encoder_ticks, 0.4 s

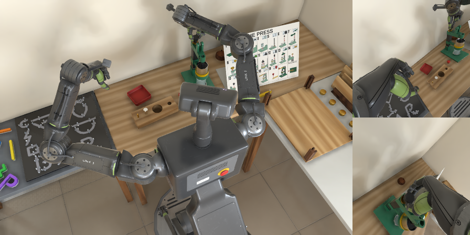R joints 118 22 -112 61 81 -103 102, 607 -265 282, 1 1 -100, 29 -96 0, 26, tips 13 26 124, 23 67 125, 6 67 125, -10 41 57, -22 41 52. L joints 103 56 -45 105 100 -103 44, 398 226 411, -6 -25 -97, -96 26 -1, 35, tips 16 -21 125, 21 -72 125, 5 -72 125, -13 -72 122, -27 -75 109. Torso joints 333. Base. Camera -429 274 1309, 52 -21 -83, -41 -91 -3
3394,2302,777,2741,2974,873,3211,26,13,26,124,23,67,125,6,67,125,-10,41,57,-22,41,52,3216,2686,1536,3239,3182,872,2550,35,16,-21,125,21,-72,125,5,-72,125,-13,-72,122,-27,-75,109,333,0,0,2048

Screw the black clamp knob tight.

3370,2245,778,2633,2990,805,3276,11,18,55,114,22,52,121,6,56,120,-11,43,56,-21,41,51,3216,2687,1537,3240,3183,872,2551,36,16,-21,125,21,-73,125,4,-72,125,-13,-72,122,-27,-75,109,333,0,0,2048
